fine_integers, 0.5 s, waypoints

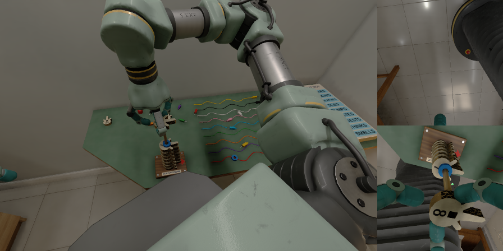R 365 -128 268, -5 -2 -100, -61 -79 5, 38, tips 0 -27 131, 25 11 133, -25 10 133. L 348 241 339, 0 0 -100, 0 -100 0, 142, tips 0 82 147, 71 -41 147, -71 -41 147. Base. Head -34 50. Camera 89 -42 597, 53 -36 -77, -56 -83 0
36495,-12768,26756,29351,-10088,-632,3819,0,-2720,13114,2462,1056,13338,-2527,1029,13340,34823,24117,33926,31405,15,4,14210,0,8200,14657,7109,-4105,14653,-7109,-4104,14653,0,0,0,-5986,8768

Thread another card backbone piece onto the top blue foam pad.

36468,-12746,24432,29366,-10082,-591,2372,0,-2725,13106,1466,880,12967,-1542,834,12939,34804,24113,33934,31417,15,2,14210,0,8202,14656,7109,-4105,14653,-7109,-4104,14653,12,12,0,-5986,8768
